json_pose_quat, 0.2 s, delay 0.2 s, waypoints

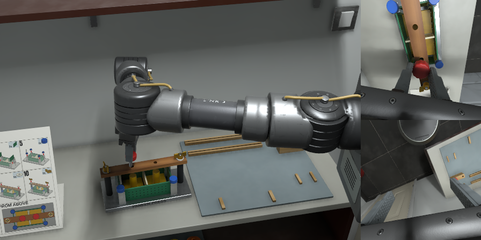R 381 -63 450, 0 0 -100, 0 100 0, 110. L 357 696 164, 2 10 -100, -99 14 -1, 31. Base. Camera -713 527 1066, 81 2 -59, 1 -100 -1
{"right": {"position": [0.381, -0.063, 0.450], "rotation": [0.000, 0.000, -1.000, -0.001], "gripper": 0.110}, "left": {"position": [0.357, 0.696, 0.164], "rotation": [0.039, -0.654, 0.755, 0.029], "gripper": 0.031}, "base": [0.000, 0.000, 0.000]}

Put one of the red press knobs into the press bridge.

{"right": {"position": [0.381, -0.062, 0.450]}, "left": {"position": [0.356, 0.694, 0.162], "rotation": [0.034, -0.654, 0.755, 0.027], "gripper": 0.000}}
